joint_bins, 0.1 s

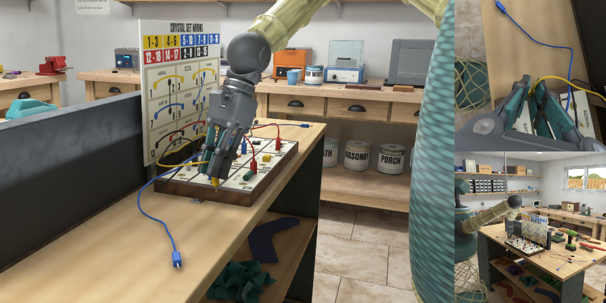R joints 126 29 53 128 -75 -36 4, 554 47 955, 6 38 -92, 99 -16 0, 12. Torso joints 605. Base. Camera 51 684 1219, 57 -77 -27, -80 -60 2

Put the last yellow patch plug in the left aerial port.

131 128 130 128 132 125 131 5 127 128 128 128
